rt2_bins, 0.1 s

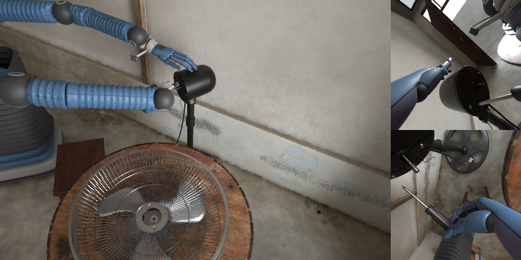R 846 -506 835, -35 94 -6, 0 -7 -100, 22, tips 16 24 145, 23 61 142, 6 61 142, -10 45 133. L 1016 -438 858, 39 -24 -89, -67 58 -46, 16, tips 62 -120 84, 26 -145 126, 5 -156 131, -14 -145 127. Camera 765 -1476 1616, 23 65 -73, 96 -29 5

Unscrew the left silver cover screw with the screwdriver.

0 128 128 128 128 128 128 240 128 128 128 128 128 128 128 128 128 128 128 128 128 128 126 128 128 128 221 128 128 128 128 128 128 128 128 128 128 128 128
